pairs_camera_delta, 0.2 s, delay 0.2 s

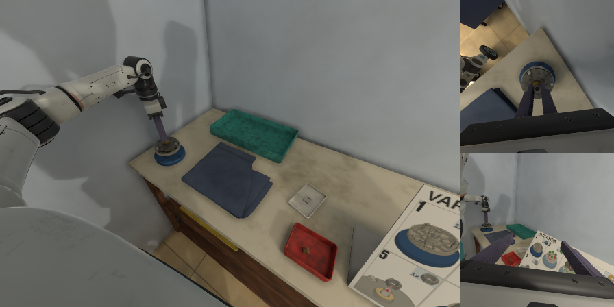R 401 214 34, -11 -59 80, 99 -9 7, 128. L -279 -73 669, 0 72 69, -46 -61 64, 18. Base. Head 26 44. Camera 527, 0 -72 -69

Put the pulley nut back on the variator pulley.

R: position x=+0 y=+0 z=+0 | L: position x=+0 y=+7 z=+7 rotation rx=+0.1 ry=+0.0 rz=+0.0 grip=-11 | base forward=+0 left=+0 turn_left=+0.0
